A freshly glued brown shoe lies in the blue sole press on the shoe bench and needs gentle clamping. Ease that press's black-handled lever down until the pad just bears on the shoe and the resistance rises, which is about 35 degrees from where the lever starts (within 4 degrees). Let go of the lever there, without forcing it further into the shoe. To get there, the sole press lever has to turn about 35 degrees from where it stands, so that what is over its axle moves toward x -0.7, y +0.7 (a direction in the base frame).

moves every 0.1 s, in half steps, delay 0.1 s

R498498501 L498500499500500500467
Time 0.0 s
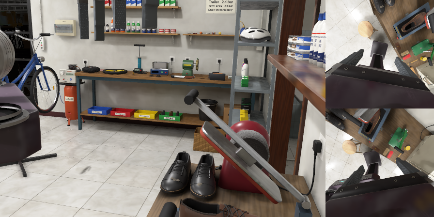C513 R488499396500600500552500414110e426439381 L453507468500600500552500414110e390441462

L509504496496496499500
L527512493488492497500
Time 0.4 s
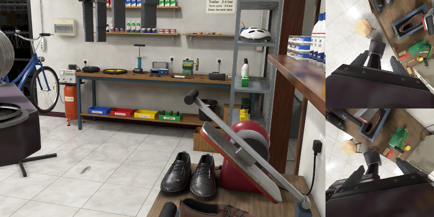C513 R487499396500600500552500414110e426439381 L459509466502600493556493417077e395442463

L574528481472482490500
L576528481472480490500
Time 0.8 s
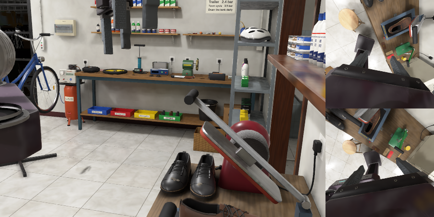C513 R488499396500600500552500414110e426439381 L473515463509597476565476428077e403445466

L576526481470480490500
L576524481472480490500
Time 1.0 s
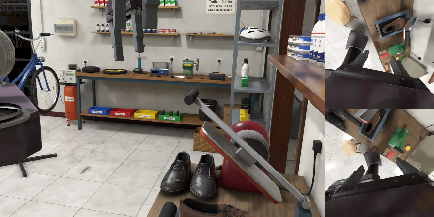C513 R488499396500600500552500414110e426439381 L481517461514593466569466436077e408447468

L576524481472480490500
L576526480470480488500
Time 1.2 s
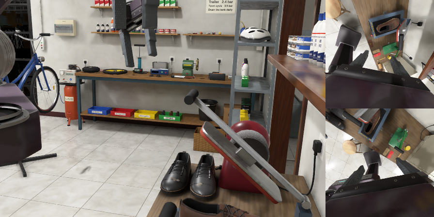C513 R488499396500600500552500414110e426439381 L489520459519589458572458444077e414451471

L574528479470480488500
L572528478472478490500
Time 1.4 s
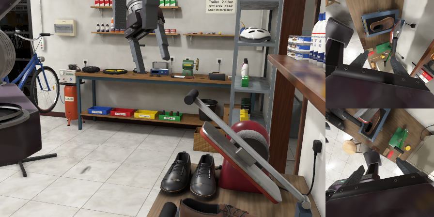C513 R488499396500600500552500414110e426439381 L500524457527581449574448457077e421456474

L567526477474480491500
L558524477476482489500
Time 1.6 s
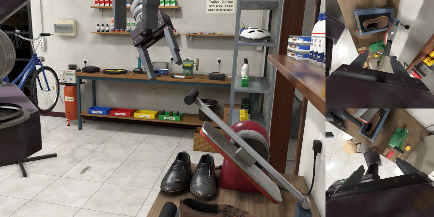C513 R488499396500600500552500414110e426439381 L505527455532577445575444465077e423459475

L545520479480486490500
L532516482483488493500
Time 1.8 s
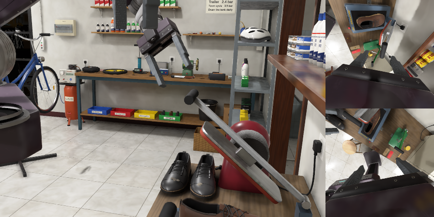C513 R488499396500600500552500414110e426439381 L512529453538571441575439475077e426462476

L518510488
L504504495497496497500
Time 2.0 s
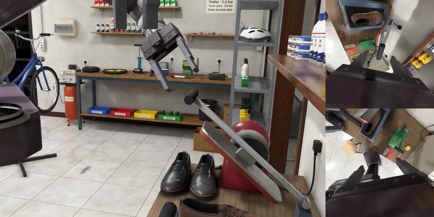C513 R488499396500600500552500414110e426439381 L515531451541567438575436481077e429465476

hold
hold
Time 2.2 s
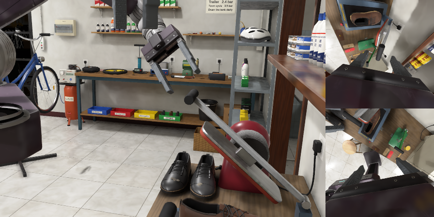C513 R488499396500600500552500414110e426439381 L515532451542567438575436482077e429465476

hold
hold
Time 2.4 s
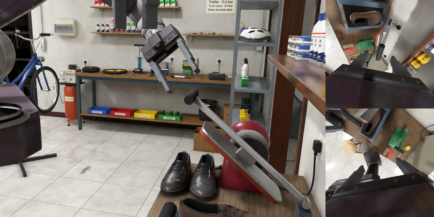C513 R488499396500600500552500414110e426439381 L515531451542566439574436482077e429465476

hold
L496496501
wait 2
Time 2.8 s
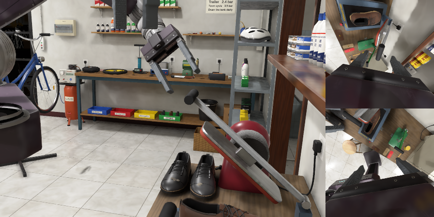C513 R488499396500600500552500414110e426439381 L515531451542566439574436482077e428464476

hold
L506516479
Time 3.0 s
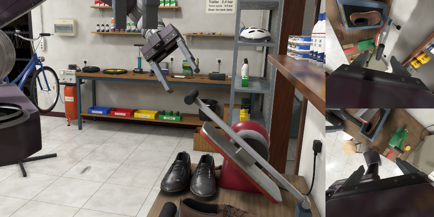C513 R488499396500600500552500414110e426439381 L515531451542566439574436482077e428464476

L517532459
L523540453
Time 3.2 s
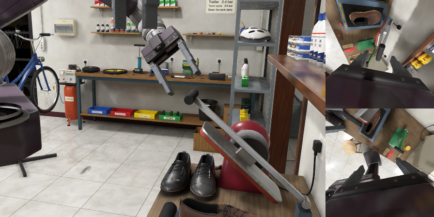C513 R488499396500600500552500414110e426439381 L516534448542566438574436482077e429465475

L523538454500500500500
L519532462
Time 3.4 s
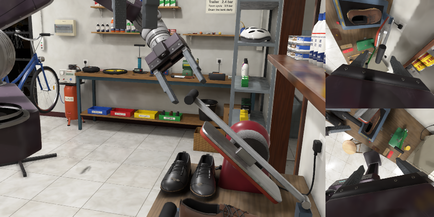C513 R488499396500600500552500414110e426439381 L519538443542567438575436482077e432468473

L514524473
L506512487
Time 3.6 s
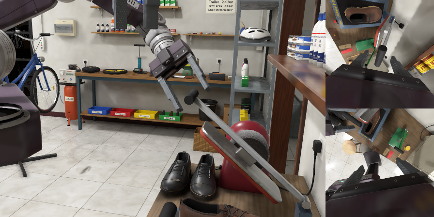C513 R488499396500600500552500414110e426439381 L522542439542567438575436481077e435471472

L499504496
hold
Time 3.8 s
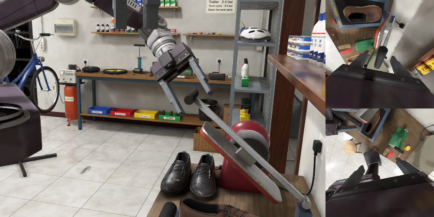C513 R488499396500600500552500414110e426439381 L522543438542567438575436482077e436472471

hold
hold
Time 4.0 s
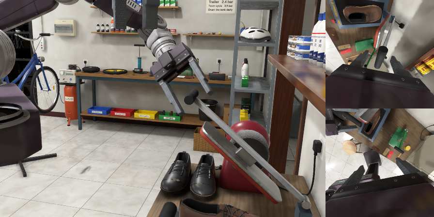C513 R488499396500600500552500414110e426439381 L522543438542567438575436482077e436472471

hold
L496498501500502500460
L496496501500502500460
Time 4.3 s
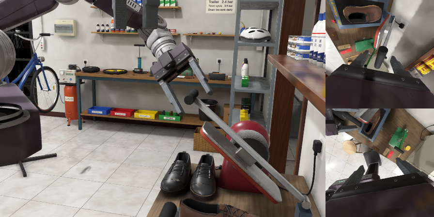C513 R488499396500600500552500414110e426439381 L522543438542567438574436481077e436472471

L498498501500500500460
L498498499500500500460
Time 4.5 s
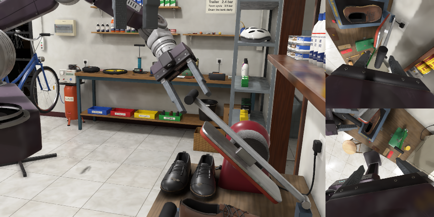C513 R488499396500600500552500414110e426439381 L522543438541567438574436481050e436473471

L496498499500500500463
hold
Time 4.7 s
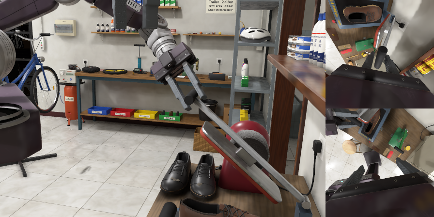C513 R488499396500600500552500414110e426439381 L522543438541567438574436481037e436473471

hold
hold
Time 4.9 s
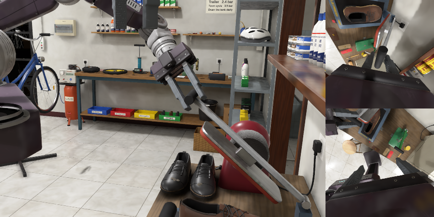C513 R488499396500600500552500414110e426439381 L522543438541567438575436481037e436473471

hold
hold
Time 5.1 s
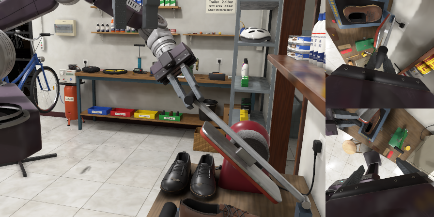C513 R488499396500600500552500414110e426439381 L522543438542567438575436481023e436473471

L493504502499500498500
L484514504498500493500
L473530507495500486500
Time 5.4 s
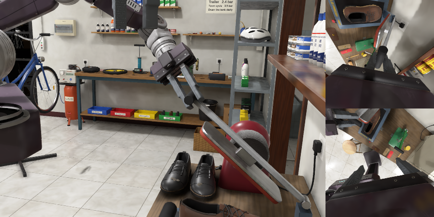C513 R488499396500600500552500414110e426439381 L522544438543566438573435482023e435472471

L466544509494500484500
L460556510495500482500
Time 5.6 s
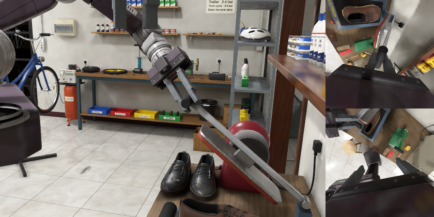C513 R488499396500600500552500414110e426439381 L520546439546563437571431482024e435471472

L460564510493500479500
L460570510494500478500
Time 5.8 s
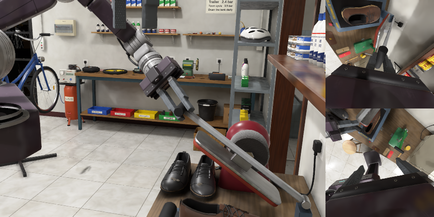C513 R488499396500600500552500414110e427439381 L516552440550558436565426484024e434471473

L462572508494500478500
L466574509494500478500
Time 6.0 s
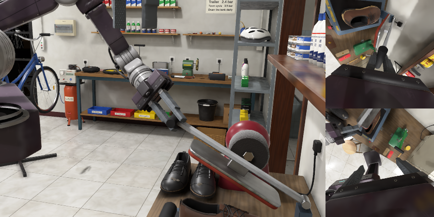C513 R488499396500600500552500414110e426439381 L511561441556551435557419486023e437477477

L471574509492500475500
L474574505492500475500
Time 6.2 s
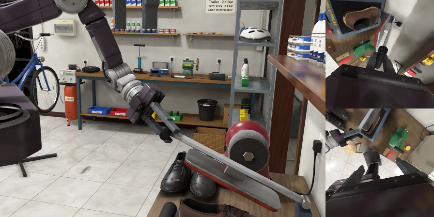C513 R488499396500600500552500414110e426439381 L508567442560546434551415487023e438480478

L478572504494502478500
L482568503495502480500
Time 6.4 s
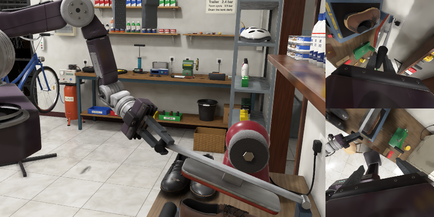C513 R488499396500600500552500414110e426439381 L506575442564538433542410489023e441490482

L487562503495500482500
L489552501496500484500
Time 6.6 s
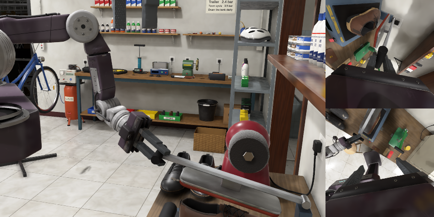C513 R488499397500600500552500414110e426439381 L504585443567530432533406492023e444505485

L493544502497500487500
L494538500497500489500
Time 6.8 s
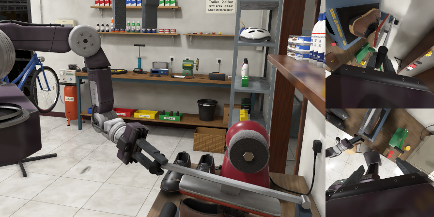C513 R488499396500600500552500414110e426439381 L503589443568525431529404493023e444509485

L496532501498500491500
L496524501499500496500
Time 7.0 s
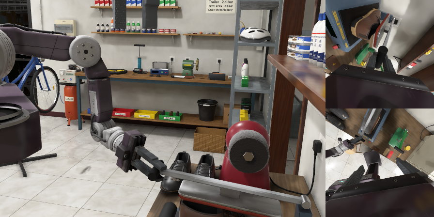C513 R488499396500600500552500414110e426439381 L503593443569521431524403494023e443517486

L498518499499500496500
L498512499
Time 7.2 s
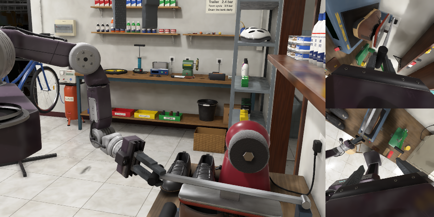C513 R488499396500600500552500414110e426439381 L502596443570519431521402495023e443521486

L498508499501500498500
L498506499
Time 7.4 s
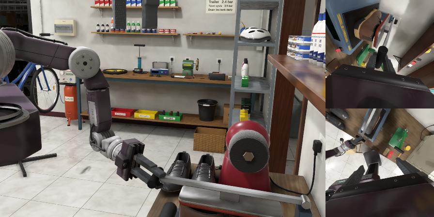C513 R488499396500600500552500414110e426439381 L502598443570518431520402495023e442523486

L498502499500500500500
hold
